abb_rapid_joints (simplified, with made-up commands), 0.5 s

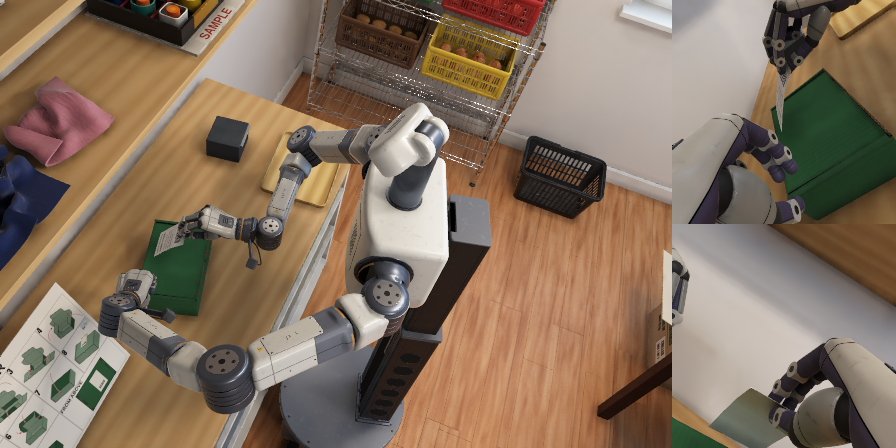R joints 42 34 -84 116 -47 -79 91, 552 -60 1030, 82 3 -58, 58 3 82, 0, tips 15 43 124, 23 53 125, 6 54 124, -10 43 56, -22 41 51. L joints 89 38 -112 72 -28 49 95, 602 121 1001, 1 -24 -97, -5 97 -24, 20, tips 15 -29 124, 23 -64 125, 6 -64 125, -10 -40 66, -21 -39 59. Torso joints 795. Base. Camera 275 860 2366, -7 -61 -79, -98 -9 15
T_ROB_R: MoveAbsJ [42.2,33.6,-83.6,116.4,-46.5,-79.0,91.4], v10, fine, tool0;
T_ROB_R: g_MoveTo 0.0;
T_ROB_R: Set_thumb [14.7,42.5,123.7];
T_ROB_R: Set_index [23.4,53.4,125.0];
T_ROB_R: Set_middle [5.8,53.8,124.3];
T_ROB_R: Set_ring [-9.9,43.2,56.1];
T_ROB_R: Set_little [-21.7,41.3,50.8];
T_ROB_L: MoveAbsJ [88.8,37.6,-111.7,72.3,-27.8,48.5,94.9], v10, fine, tool0;
T_ROB_L: g_MoveTo 19.9;
T_ROB_L: Set_thumb [14.8,-29.2,124.4];
T_ROB_L: Set_index [23.4,-64.1,125.1];
T_ROB_L: Set_middle [6.3,-64.1,125.1];
T_ROB_L: Set_ring [-9.7,-40.5,65.6];
T_ROB_L: Set_little [-21.0,-38.7,59.3];
Set_torso [795.3];
Set_base [0.0,0.0,0.0];

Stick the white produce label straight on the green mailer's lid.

T_ROB_R: MoveAbsJ [42.9,30.4,-83.7,114.3,-46.0,-79.1,90.5], v40, fine, tool0;
T_ROB_R: Set_thumb [15.5,53.2,119.8];
T_ROB_R: Set_index [21.8,46.9,122.2];
T_ROB_R: Set_middle [5.5,48.8,121.6];
T_ROB_R: Set_ring [-10.1,42.6,55.7];
T_ROB_R: Set_little [-21.3,41.3,50.7];
T_ROB_L: MoveAbsJ [88.8,37.7,-111.6,72.4,-27.8,48.5,94.8], v10, fine, tool0;
T_ROB_L: Set_thumb [14.6,-29.0,124.4];
T_ROB_L: Set_index [23.4,-63.7,125.1];
T_ROB_L: Set_middle [6.1,-63.6,125.1];
T_ROB_L: Set_ring [-9.8,-40.9,65.1];
T_ROB_L: Set_little [-20.7,-38.7,59.3];
Set_torso [794.2];
